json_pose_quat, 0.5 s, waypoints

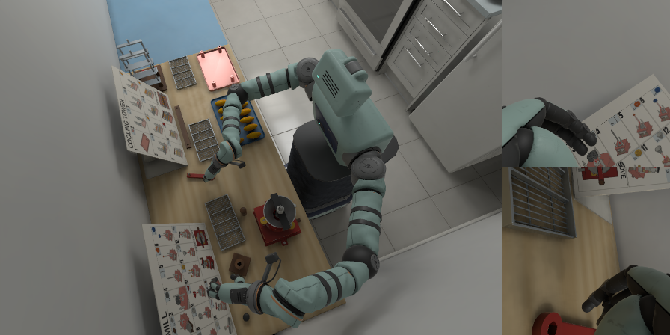R 626 -38 46, 18 -37 -91, 87 50 -3, 29, tips 13 11 104, 12 68 105, 5 36 60. L 658 383 340, 20 -37 -91, -97 8 -24, 32, tips 13 -17 104, 18 -61 105, 4 -62 106. Base. Camera 569 398 1047, -11 -37 -92, -94 34 -3
{"right": {"position": [0.626, -0.038, 0.046], "rotation": [0.174, 0.488, 0.847, -0.118], "gripper": 0.029, "thumb": [0.013, 0.011, 0.104], "index": [0.012, 0.068, 0.105], "middle": [0.005, 0.036, 0.060]}, "left": {"position": [0.658, 0.383, 0.340], "rotation": [0.051, 0.643, -0.734, 0.211], "gripper": 0.032, "thumb": [0.013, -0.017, 0.104], "index": [0.018, -0.061, 0.105], "middle": [0.004, -0.062, 0.106]}, "base": [0.000, 0.000, 0.000]}

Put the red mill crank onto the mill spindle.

{"right": {"position": [0.646, -0.067, 0.065], "rotation": [0.030, 0.264, 0.964, -0.023], "thumb": [0.013, 0.010, 0.104], "index": [0.012, 0.069, 0.105], "middle": [0.005, 0.036, 0.062]}, "left": {"gripper": 0.033, "thumb": [0.013, -0.016, 0.104]}}
